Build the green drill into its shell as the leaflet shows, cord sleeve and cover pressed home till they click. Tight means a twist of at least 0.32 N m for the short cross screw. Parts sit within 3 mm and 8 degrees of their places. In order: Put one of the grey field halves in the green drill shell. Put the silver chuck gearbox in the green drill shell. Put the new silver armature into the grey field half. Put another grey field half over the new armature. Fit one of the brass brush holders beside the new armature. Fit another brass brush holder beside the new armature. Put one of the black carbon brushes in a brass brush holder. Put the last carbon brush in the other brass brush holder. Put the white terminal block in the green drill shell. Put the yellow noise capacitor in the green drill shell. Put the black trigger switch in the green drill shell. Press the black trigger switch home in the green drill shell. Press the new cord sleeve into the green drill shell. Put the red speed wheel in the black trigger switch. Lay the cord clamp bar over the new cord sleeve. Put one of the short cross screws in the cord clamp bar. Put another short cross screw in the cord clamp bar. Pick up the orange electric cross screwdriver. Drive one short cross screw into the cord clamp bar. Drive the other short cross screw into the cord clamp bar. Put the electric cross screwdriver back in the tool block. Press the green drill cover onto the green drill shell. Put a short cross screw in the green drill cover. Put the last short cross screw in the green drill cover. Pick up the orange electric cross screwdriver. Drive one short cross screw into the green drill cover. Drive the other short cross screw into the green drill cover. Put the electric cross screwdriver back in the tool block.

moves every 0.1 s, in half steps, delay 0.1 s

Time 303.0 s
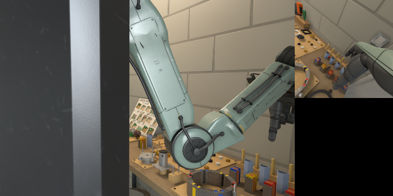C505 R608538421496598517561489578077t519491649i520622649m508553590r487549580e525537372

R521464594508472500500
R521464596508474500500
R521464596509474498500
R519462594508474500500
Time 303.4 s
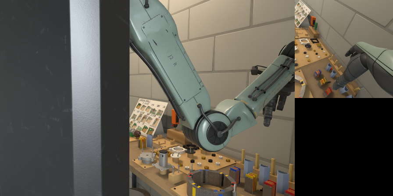C505 R612530442492597521543485589077t519491649i520622649m508553590r487549580e538529380

R519462594506474499500
R521464594506476499500
R521464594508476502500
R521464594508474502500
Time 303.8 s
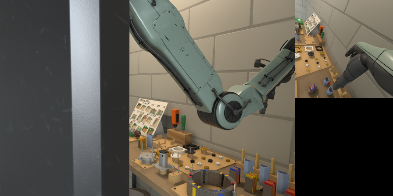C505 R616522463487596523525481595077t519491649i520622649m508553590r487549580e550518391

R521464594508474502500
R519468586508478502500
R519470577506480499500
R514476562504484499500
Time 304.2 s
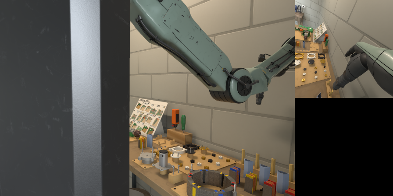C505 R620515483480595524507477597077t519491649i520622649m508553590r487549580e561502403

R511482543504488501500
R507490524
R504494509502498498500
hold
